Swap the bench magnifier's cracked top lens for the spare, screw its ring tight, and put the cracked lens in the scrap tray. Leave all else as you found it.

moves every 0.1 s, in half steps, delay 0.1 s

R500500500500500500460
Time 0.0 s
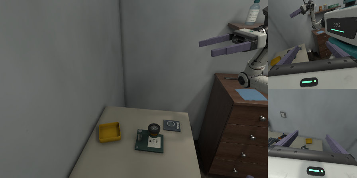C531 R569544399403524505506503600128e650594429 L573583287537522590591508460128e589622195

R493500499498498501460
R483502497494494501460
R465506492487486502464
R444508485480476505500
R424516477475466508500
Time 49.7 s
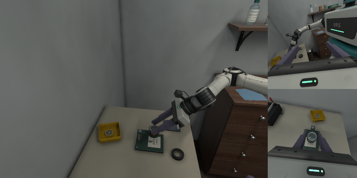C531 R521631382429570511515500599054e623589426 L573583287537522590591508460128e589622195

R503478501500498496500
R510478497500498487524
R521480488498496479500
R531488481499494471500
R540496478499492467500
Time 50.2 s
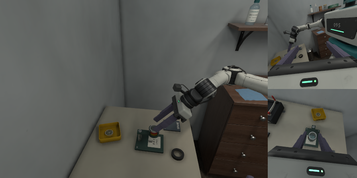C531 R525626380440580509512498599069e619586424 L573583287537522590591508460128e589622195

R545506474497492466500
R548516470497492466500
R549524467499492465500
R549536467499492465500
R546544466497494466500
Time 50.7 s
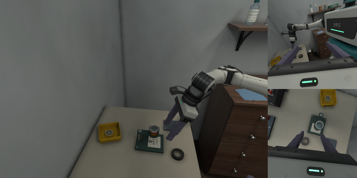C531 R538631372468595503503498600078e611586421 L573583287537522590591508460128e589622195

R542552468497494466500
R539556470498494468500e470510479
R531550476498494472500
R521540483498494479500
R511526490497496486500
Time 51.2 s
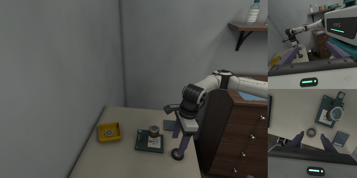C531 R547644365495600500497499600078e604589416 L573583287537522590591508460128e589622195

R505514496498498492500
hold
hold
R500500500500500500500
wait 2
R500510500502500499494
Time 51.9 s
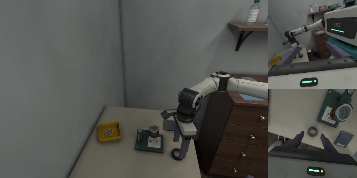C531 R548646364499600500496500600078e603590415 L573583287537522590591508460128e589622195

R498522501
R498534501
R501540502499500498500
R500536500
R500526500
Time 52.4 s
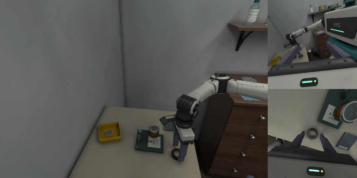C531 R548654364501600500496500600072e603592414 L573583287537522590591508460128e589622195

R500514500
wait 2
R500500500500500500460
R500500500500500500460
R500500500500500500460
hold
